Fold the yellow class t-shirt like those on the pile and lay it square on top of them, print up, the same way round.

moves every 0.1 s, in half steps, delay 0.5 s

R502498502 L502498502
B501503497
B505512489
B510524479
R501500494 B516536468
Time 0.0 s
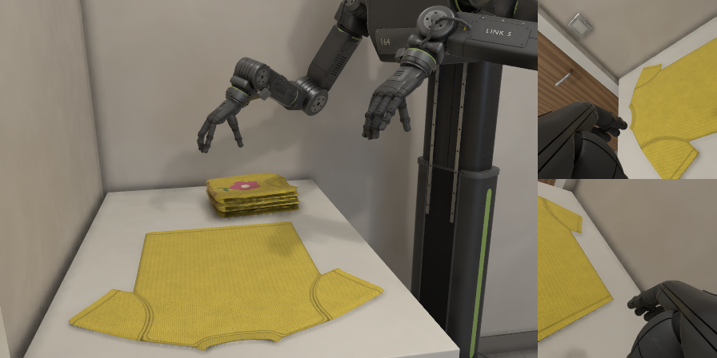C516 R468567557500600500414500449080t513490603i518589604m503590605r489590602l476588586e528545629 L554544480500600500586500551081t513510603i518411604m503410605r489410602l476412586e644510462

B520545460
B524552453
B526557448
B528560446
B527559446
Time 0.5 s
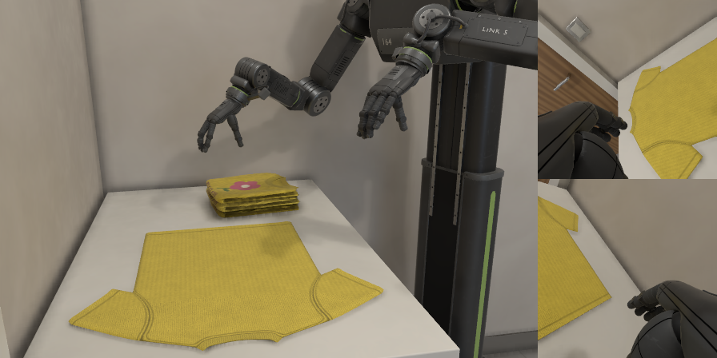C516 R468567557500600500412500452080t513490603i518589604m503590605r489590602l476588586e530545627 L551543477500600499588500548081t513510603i518411604m503410605r489410602l476412586e641510456

B526556449
B523550454
B519543461
B515533470
B510522480
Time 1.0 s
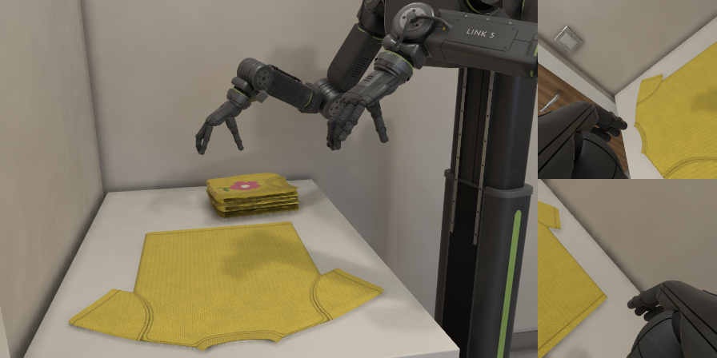C516 R468567550500600500405500469080t513490603i518589604m503590605r489590602l476588586e541545609 L535544456500600500595500531081t513510603i518411604m503410605r489410602l476412586e620510422

hold
hold
hold
hold
hold
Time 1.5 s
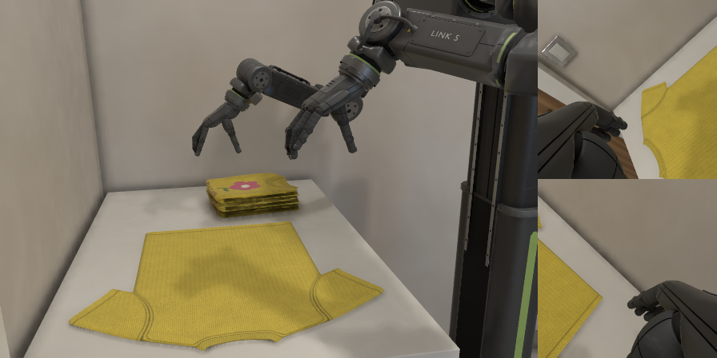C516 R466567545500600500401500483080t513490603i518589604m503590605r489590602l476588586e548545592 L518544442500600500599500517081t513510603i518411604m503410605r489410602l476412586e595510393

hold
hold
hold
hold
R508502500t500502501i500498501m500498500r500498500l500499501 L507508506t500498501i500502501m500502500r500502500l500501501
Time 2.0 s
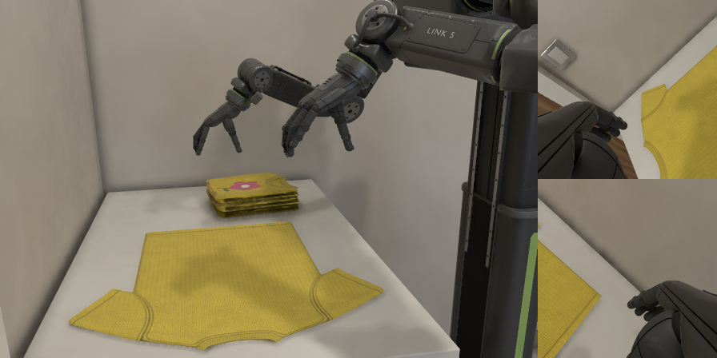C516 R467567546500600500401500484080t513490603i518589604m503590605r489590602l476588586e548545591 L519543443500600500599500516081t513510603i518411604m503410605r489410602l476412586e595510393

R515506495t500507501i500493501m500492500r500492500l500495503 L511520507t500493501i500507501m500508500r500508500l500505503e502496498
R525510491t500511501i500488501m500488500r500488500l500491504 L516534510t500489501i500512501m500512500r500512500l500509504e505492497
R531514489t500512500i500488500m500488500r500488500l501491504 L522544513t500488500i500512500m500512500r500512500l501509504e509496498
R540518489t500512500i500489500m500488500r500488500l501492503 L527554516t500488500i500511500m500512500r500512500l501508503
R544522486t500512500i500489500m500488500r500488500l500491502 L530562519t500488500i500511500m500512500r500512500l500509502
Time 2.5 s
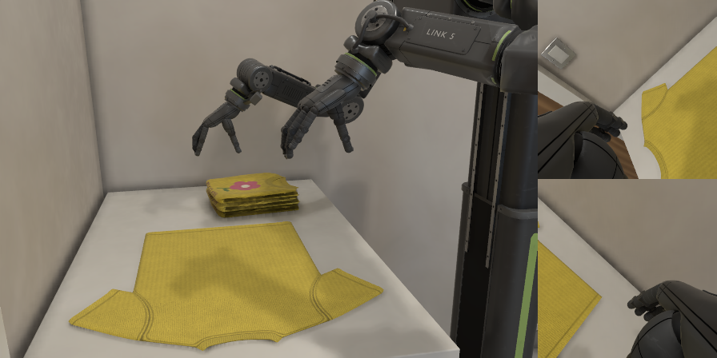C516 R467567545500600500401500484080t513490603i518589604m503590605r489590602l476588586e548545591 L518544442500600500599500516081t513510603i518411604m503410605r489410602l476412586e595510393

R551530485t500506500i500497500m500498500r500493500 L534572522t500494500i500503500m500502500r500507500
R555534484t501518498i500491499m500496499r500495500l500493500 L535580525t501482498i500509499m500504499r500505500l500507500
R559542483t500503500i500497500m500496500 L539586525t500497500i500503500m500503500
R561546483t500511499i500493500m500495500l500498500 L541590528t500489499i500507500m500505500l500502500
R563552486t499495500i500501500 L543594528t499505500i500499500
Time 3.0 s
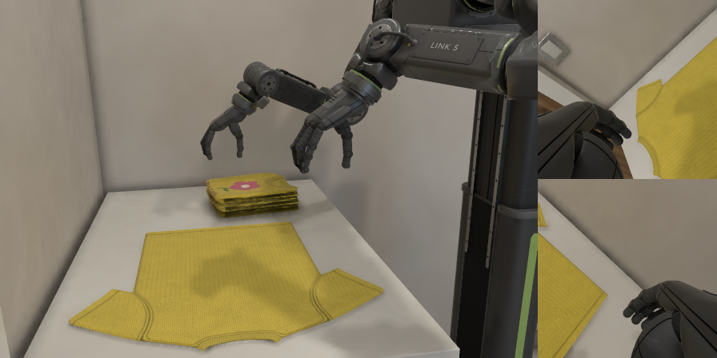C516 R472570543500600500401500484055t513505604i518573605m503573605r490573602l477577591e551547591 L521551444500600500599500516055t513495604i518427605m503427605r490426602l477423591e596509392

R564556488t500496500 L545598529t500504500i500499500m500501500
R566560490 L545598529
R565564492 L543596528
R563566494 L543592528
R559568495 L541588526
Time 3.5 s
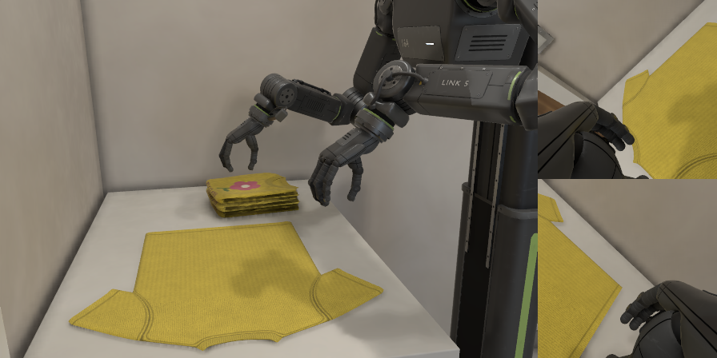C516 R482577540500600500401500484034t513518604i518564605m503566605r490567602l477568591e560550591 L528567449500600500599500516034t513482604i518436605m503434605r490433602l477432591e601515395

R554566498 L537584525
R551562499 L535578525
R545558500 L532568522
R541552501500498502500 L529560519
R533544501 L523550516
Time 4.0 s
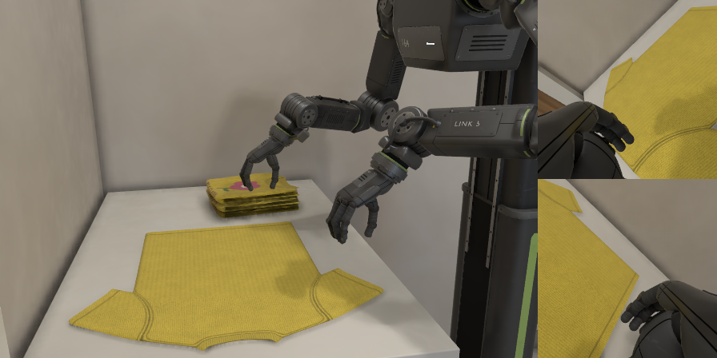C516 R494589538500600500401500484040t513513604i518566605m503566605r490567602l477568592e572552592 L536586454500600500599500516040t513487604i518434605m503434605r490433602l477432592e608524401

R528536502 L520540513
R518524502
L507512506
L503504503
hold
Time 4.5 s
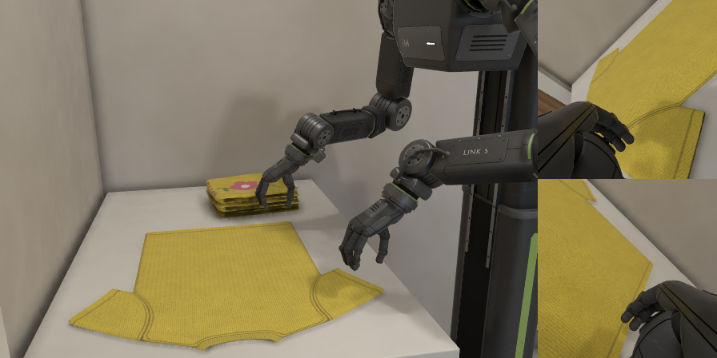C516 R503602538500600500401500483040t513513604i518566605m503566605r490567602l477568592e582552593 L542601458500600500599500516040t513487604i518434605m503434605r490433602l477432592e613531409

hold
hold
R500504502 L498504498500498500500
R497510503 L497510497
R495516505 L495518495
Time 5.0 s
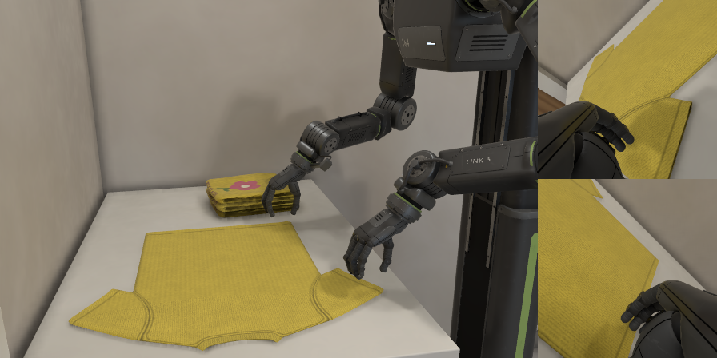C516 R506605538500600500401500483040t513513604i518566605m503566605r490567602l477568592e584552592 L544605459500600500599500516040t513487604i518434605m503434605r490433602l477432592e614533410

R494522507 L494522492
R492524506 L492526492
R492526508498500498500 L492526492
R492524506 L492524492
R494520507 L495520493
L497512497
hold
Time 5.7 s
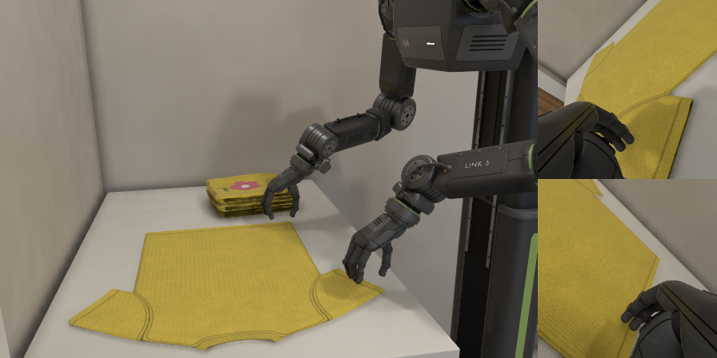C516 R505607538500600500401500483040t513513604i518566605m503566605r490567602l477568592e584552592 L543607458500600500599500517040t513487604i518434605m503434605r490433602l477432592e614533411

L500502500
hold
hold
R502500500
R502502500 L502500500
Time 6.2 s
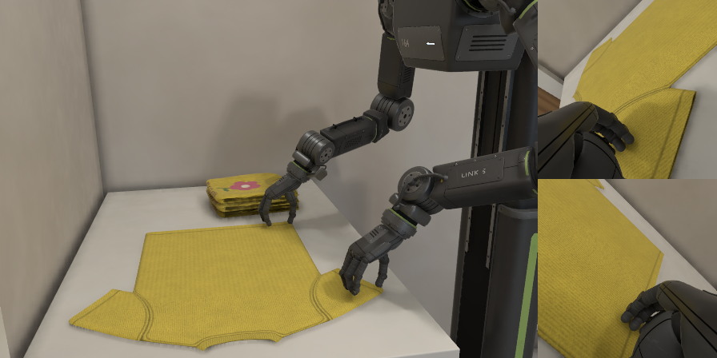C516 R503611539501600500401501483040t513513604i518566605m503566605r490567602l477568592e582552592 L542611457500600500599500517040t513487604i518434605m503434605r490433602l477432592e613535412

R502504500 L502502500
R502506500 L502506500
R502506500
R502506500 L502506502
R502506502 L502506502
R500506502 L502508502
R500508502 L502508500
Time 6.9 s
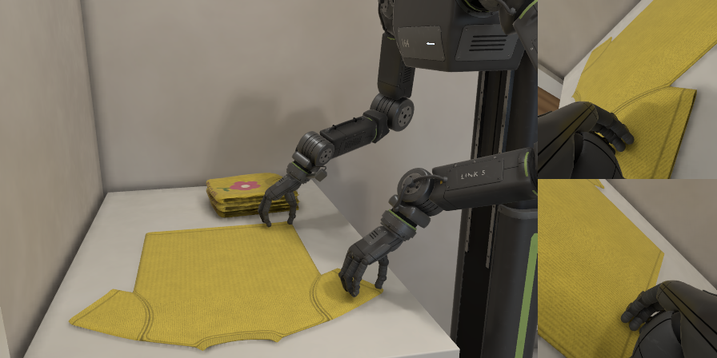C516 R503612539501600500401501483040t513513604i518566605m503566605r490567602l477568592e582552592 L542612457500600500599500517040t513487604i518434605m503434605r490433602l477432592e613535413

R500508500 L502508500
hold
L502506500
Rm500501501 L500504500
Lt499501501m500500501
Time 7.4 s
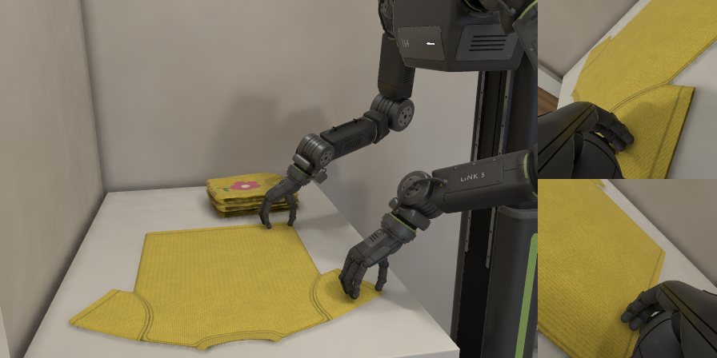C516 R503613539501600500401501483040t513513604i518566605m503566605r490567602l477568592e582552591 L542613457500600500599500517040t513487604i518434605m503434605r490433602l477432592e613536413

Rt500500501i500500501
Rm500502501
hold
Rt500499500i500501500
Li500499500
Rm500502501
hold
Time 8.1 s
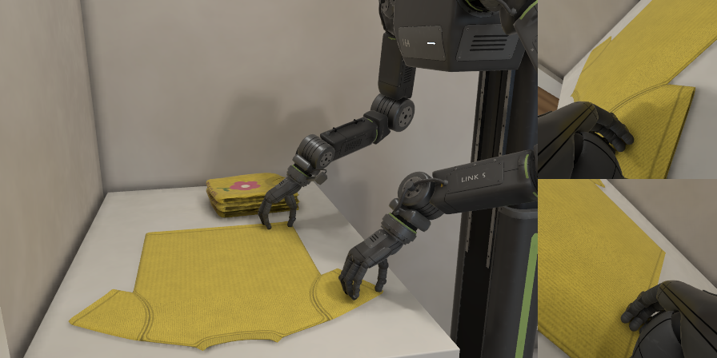C516 R503613539500600499401500483040t513513604i518565605m503565605r490566602l477568592e582552591 L542613457499600500599501517040t513487605i517435605m503434605r490433602l477432592e613536413

Rt500503500i500499500m500500501r500495500l500495500 Lt500497499i500501500m500501500r500505500l500505500
R500506502t500508499i500496500m500498500r500493500l500493500 Lt500492499i500504500m500502500r500507500l500506500
R498504502t501517497i500491499m500496499 L498504500t501484497i500508499m500504499
Rt502526493i500485497m500493498r500496500 Lt502475493i500513497m500507498l500503500
R498504500t503527490i500483496m500490498r500496500l500497500 L496504499t503470489i500518496m500510498r500503500l500503500
R498504500t501516494i500489497r500495500l500495500 Lt502481493i500513497m500508499r500504500l500505500
R498504500t500503500i500495499m500495500r500495500l500494500 L496502501t500494498i500507499m500506500r500506500l500506500
R498504500t499496503i500497500m500498501r500495500l500494500 Lt500502502i500504500r500506500l500506500
R496504499t499494503i500499501 L496504501t499505503i500502500m500502501r500505500l500505500
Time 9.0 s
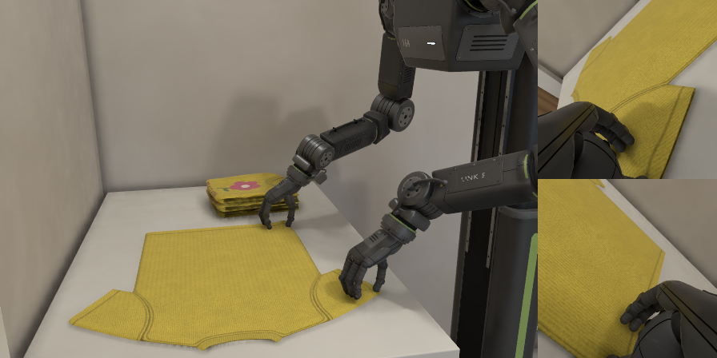C516 R503613539500600499401500483031t513520604i518563605m503564605r490561602l477562592e582552591 L541613457500600500599500517031t513480604i517437605m503436605r490439602l477437592e613536413

Rt499494503m500499501r500496500l500496500 L496504499t499507504i500501501r500504500l500504500
R496506501t499495502 L496504499
Rt499494502i500502501 L496504499t499507502i500498501m500499501r500499500l500499500
R496506501t500499501i500500501m500500501r500498500l501498500 L496506499t499507503i500495502m500497502r500499500l501499500
Rt500503500i500498500m500499501 L496506499t500501501i500497501m500498501r500502500l501502500
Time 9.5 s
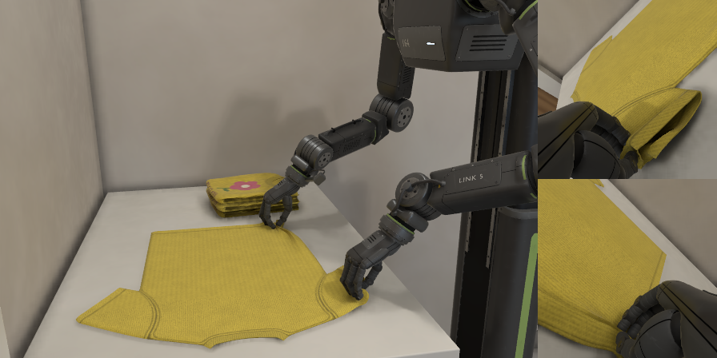C516 R502614539500600500401500483002t514537600i518551603m503554603r490553602l476555592e581553591 L541614457500600500599500517000t514461599i518449603m503447603r490447602l476445592e612536414

R496506499t501511497i500495499m500497500 L494504499t501493498i500501500m500500501
R496506499t502516493i499492497m500495499r500498500l500499500 Lt502485494i500506498m500503499l500503500
R494504499t502519490i499489496m500494498l500498500 L494506499t503477489i499511496m500506498
Rt502518491r500498500 L494504499t503479489i499511496r500501500
R494506501t503524486i500485494m501493498l500498500 Lt504474484i499514494m500506498
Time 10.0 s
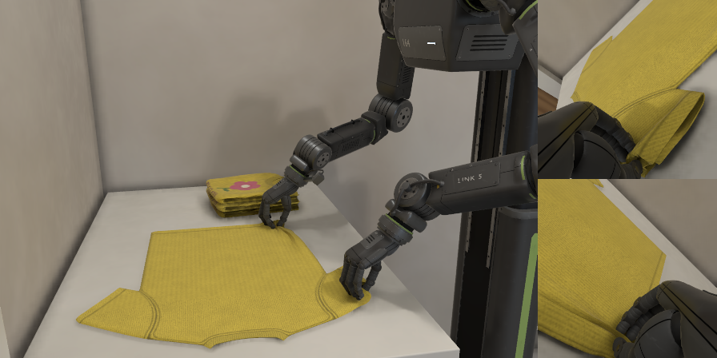C516 R502614539500600499401500483004t514533602i518549604m503552604r490550602l477551592e581553590 L540614456500600500599500517006t513469603i518451604m503448604r490448602l476447592e612536414

Rr500498500l500498500 L494504499t504473483i500516493m500505498r500502500l500501500
R494506501t504526484i499483493m500492497 Lt505472483m501505498l500502500
Rt503527483m500491496r500498500l500498500 L494506499i499517493r500502500
R496504499t504528483i497483492m500491496 L496504499m501506498l500502500
R498506502i502482491m501491496r500499500
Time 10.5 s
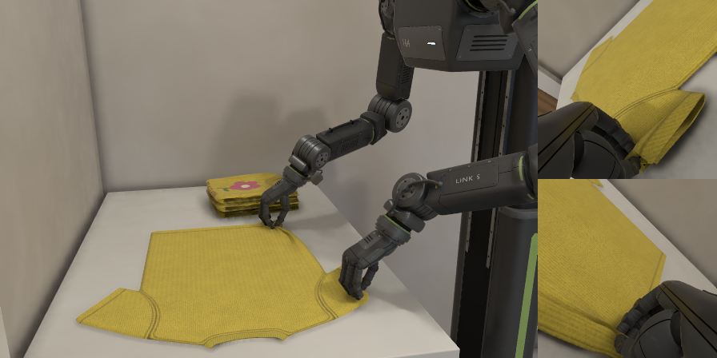C516 R501614539500600499401500483000t514537601i517548604m503549604r490547602l477549592e580553590 L539614456500600500599500517000t513464602i517451604m503452603r490451602l477450592e612536414

Rr500499500l500499500 Lt503474483m500507497r500501500
Ri500481491m501490496l500499500 Ll500501500
Rt505527483r500499500 Li494516493r500501500
L500506500r500501500
Rl500499500 Lm500508497
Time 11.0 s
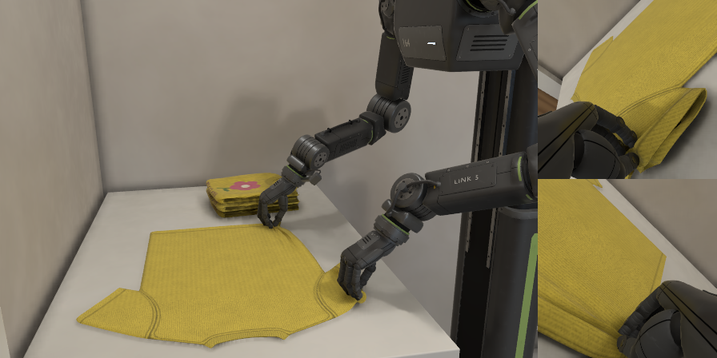C516 R500614539500600499401500483000t511538601i514547604m503548604r490544602l477546592e579553590 L538614456500600500599500517000t514460601i522453604m504452603r490454602l477452592e611537414

Rt505528482i499481491 Lr500501500l500501500
Lt503474483
L500506500
Rr500499500
Rm500490496 Lr500501500
hold
R500504500 L498502500
R498502500502502498500i499480490m500490495 L496496499
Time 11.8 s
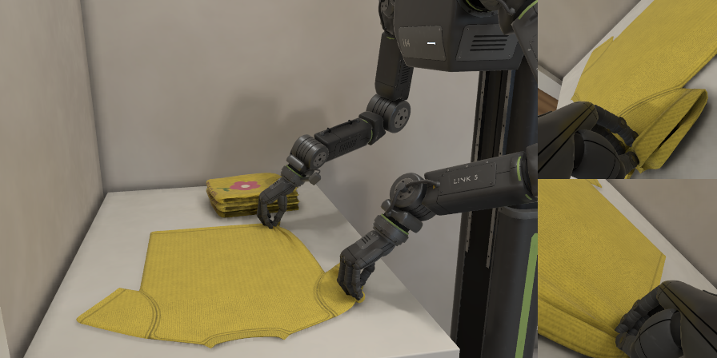C516 R500613539500600499401500483000t513538602i518547605m504548605r490542602l477544592e579553590 L538614456500600500599500517000t515459601i523454604m504453604r490456602l477454592e611537414

R498498500 L492488500498500498500
R496494501m501490495l500499500 L486480499i493516493
R496490501502500498500 L484472498501500496500t503474483m500509496l500501500
R494486501501500496500 L482466498i494517492
R494484501 L480462497501500496500i497520490
R492482500501500496500t505528482 L476460497501500496500i498521490r500501500
R490482498501500496500 L474458496501500496500
R488480499501500496500 L472458496501500494500
R488480499501500494500m501489495r500499500 L468456495
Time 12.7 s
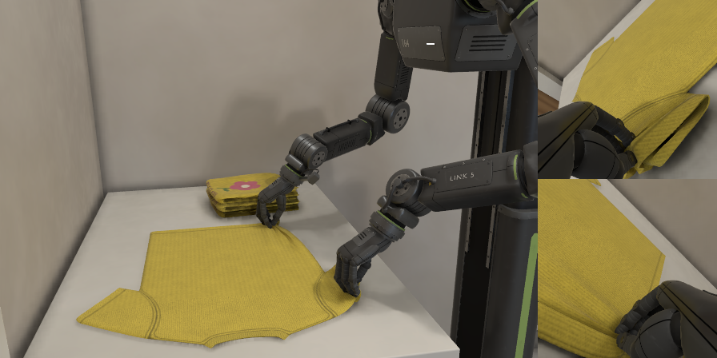C516 R499613539501600501401501484000t512539601i517547605m503547605r490542602l477543592e578553589 L536611456501600500599499517000t512457600i519452605m503452604r490457602l476455592e609536412

R488480499501500494500 L464454496501500494500t506475483
R486478499502500492500 L458452495501500494500
R484478498500500492500 L454454494500500492500m501510495
R482478498500500492500 L452454493500500492500
R482478498500498492500 L450456495502502490500
